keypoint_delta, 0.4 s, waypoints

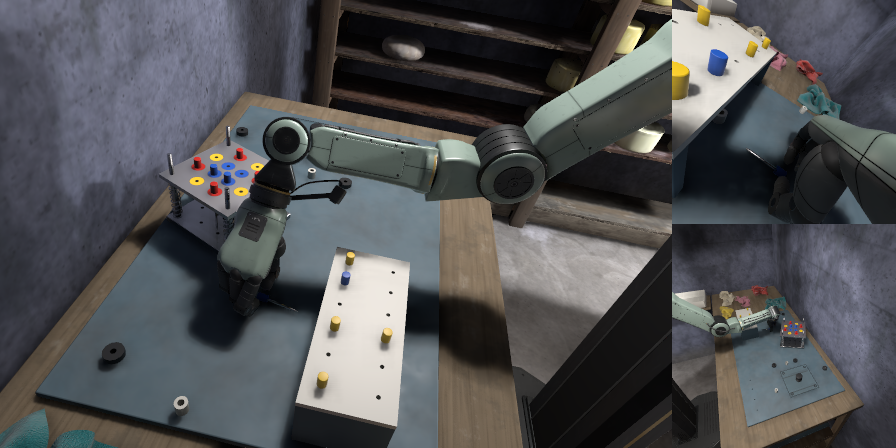R -58 597 480, 1 100 0, -38 0 -93, 11, tips 22 35 128, 24 78 130, 8 52 90, -13 49 79. Base. Camera 1493, 8 66 75, 99 -12 0

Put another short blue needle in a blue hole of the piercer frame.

R500506500500501500499501500t501500500i500499500m500500500r500500500 B500500500
